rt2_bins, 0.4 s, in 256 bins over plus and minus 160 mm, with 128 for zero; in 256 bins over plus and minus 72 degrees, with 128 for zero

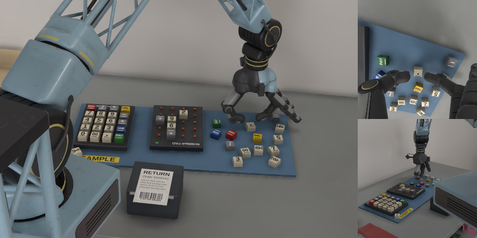R 797 -178 38, 0 -1 -100, 57 -82 1, 30, tips 0 -28 158, 30 125 157, 0 25 161, -30 124 157. Camera -520 -524 998, 75 32 -58, 41 -91 3

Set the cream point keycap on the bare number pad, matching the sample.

0 128 127 125 128 128 127 204 128 128 128 128 128 128 128 128 128 128 128 128
